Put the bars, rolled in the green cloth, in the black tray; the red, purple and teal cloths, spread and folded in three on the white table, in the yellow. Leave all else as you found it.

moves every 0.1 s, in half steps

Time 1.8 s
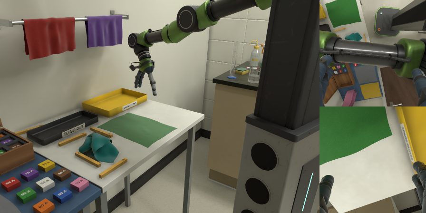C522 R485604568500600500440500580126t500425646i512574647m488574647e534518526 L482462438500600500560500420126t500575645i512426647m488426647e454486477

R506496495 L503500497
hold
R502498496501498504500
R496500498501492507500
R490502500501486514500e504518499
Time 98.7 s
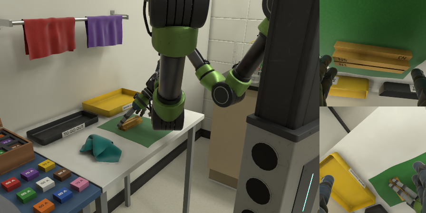C522 R506588573485598510541515410126t500425646i512574647m488574647e569584498 L469628532454582532445502417126t500574646i512425646m488431648e507585442

L503476495492514506500
L503476495492514506500
L502476496492514506500
L500476497492514506500
L500476497489516506500
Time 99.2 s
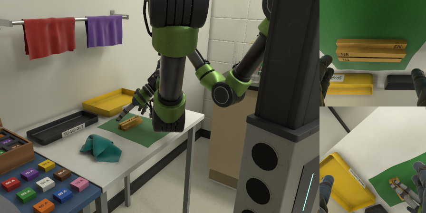C522 R506588573485598510541515410126t500425646i512574647m488574647e569584498 L469623531453582533436494423126t500575646i512426646m488427647e508585441

L500474497489518506500m500499499
L497472497488520505500
L497470497487522503500
L495470497483524501500m500499500
L495468497481526502500
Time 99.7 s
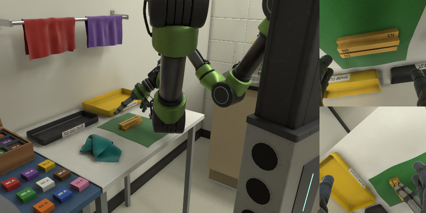C522 R506588573485598510541515410126t500425646i512574647m488574647e569584498 L469617531456584531426485435126t500575646i512426646m488426646e508586440

L495468497480526501500
L495468497480528501500
L495468497480530501500
L495468497480530501500
L493470498480530501500
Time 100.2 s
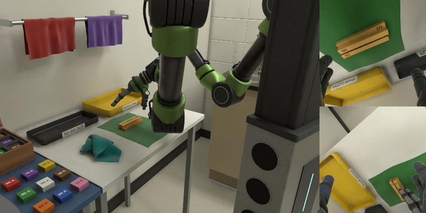C522 R506588573485598510541515410126t500425646i512574647m488574647e569584498 L468611531462589527414476456126t500575646i512426646m488426647e507586440

L493472498482530500500
L493474498482532500500
L495474497483532501500
L496476498484532500500
L496480501486532501500
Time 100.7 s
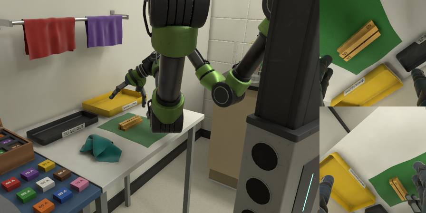C522 R506588573485598510541515410126t500425646i512574647m488574647e569584498 L466605531468592522406472481126t500575646i512426646m488426647e506586440

L496482501487532500500
L494482502486534499500
L494482502486536499500
L493482504486540499500
L493484504486542499500
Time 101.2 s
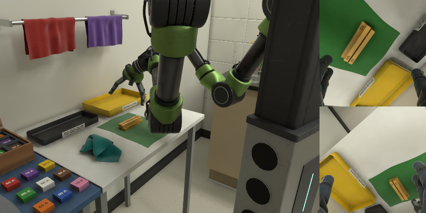C522 R506588573485598510541515410126t500425646i512574647m488574647e569584498 L465602532474595519404472510126t500575646i512426646m488426647e505586439

L493484504486544499500
L494484505486544499500
L492484506486544499500
L491484508486542499500
L492486506486542499500
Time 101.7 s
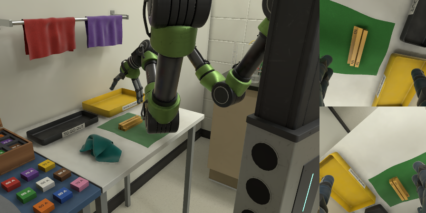C522 R506588573485598510541515410126t500425646i512574647m488574647e569584498 L464599533481597516413476543126t500575646i512426646m488426647e502586440

L492486506486540499500
L494488505487538497500
L494488505489536496500
L494490505490532498500
L495490504492528499500
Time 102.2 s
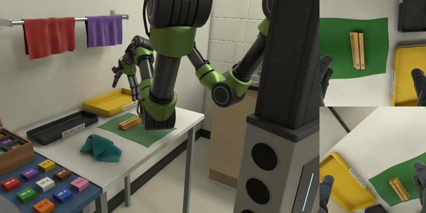C522 R506588573485598510541515410126t500425646i512574647m488574647e569584498 L462596535487599510429483568126t500575646i512426646m488426647e499584442

L497492503493522498500
L497494500494516499500
L497496500497510500500
hold
L502498499500502500500
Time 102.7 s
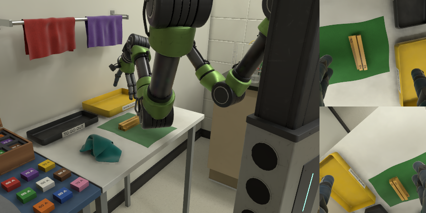C522 R506588573485598510541515410126t500425646i512574647m488574647e569584498 L461596536488599508437486577126t500575646i512426646m488426647e498583443

L502498499
hold
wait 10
B500499501
B502494510
B507485525
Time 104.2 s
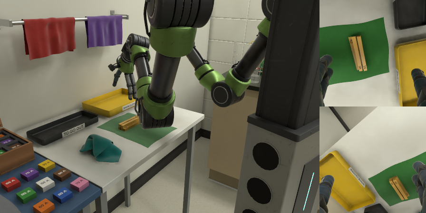C522 R504588573485598510543515411126t500425646i512574647m488574647e568584499 L460595535488599508436486575126t500575646i512426646m488426647e498583444

B512475542
B516467556
B518462564
B519461566
B518464562
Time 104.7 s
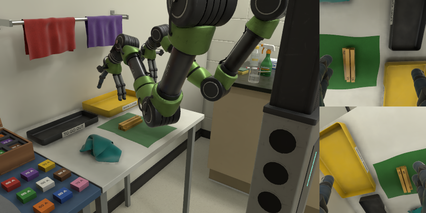C522 R480588576484598506561515422126t500425646i512574647m488574647e560584515 L446596529487599505421486560126t500575646i512426646m488426647e502583447

B515470552
B510478538
B505489521
hold
hold
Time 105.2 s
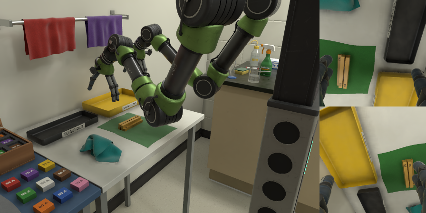C522 R470588574483598504568515429126t500425646i512574647m488574647e553584523 L439596524486599504416486552126t500575646i512426646m488426647e504583449

hold
hold
hold
R501502502t500502500i500499500m500499500 L501500502t500498500i500501500m500502500
R502502496t500506503i500495502m500495502 L502500499t500496501i500504501m500503501
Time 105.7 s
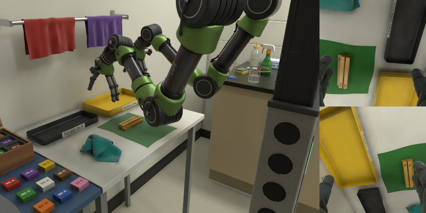C522 R470588574483598504568515428126t500426646i512573647m488573647e553584523 L439596524486599504416486552126t500574646i512427647m488427647e504583449

R501502492t500503500i500497500m500497500 L502502496t500498500i500504500m500503500
R500504490t500504500i500496500m500496500 Lt500496500i500505500m500505500
R500508490500498497500t500501498 L502506499t500497499i500504499
R500512490t500502499i500497499m500497499 L503508500500500497500t500497499i500504499m500504499
R500514490500498497500t500503499i500497499m500497499 L503510500t500497500i500505500m500504500
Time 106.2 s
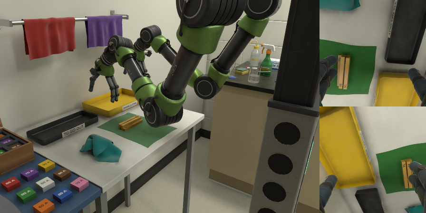C522 R469590573484599504569514429119t500431646i512567647m488567647e554585523 L440597524487599504416487552117t500568646i512434646m488434647e504583448

R498516488500498497500t500505500i500496500m500496500 L503510500t500496500i500505500m500504500
R499516486500498497500t500505500i500496500m500496500 L503512500500500497500t500495500i500505500m500505500
R499518483500498497500t500505500i500495500m500495500 L503514500i500505500
R499520483500498497500t500505500 L501514502500502497500t500496500i500505500m500504500
R497524484499498496500t500505500i500496500m500496500 L501516502500502497500t500496500i500506500m500504500
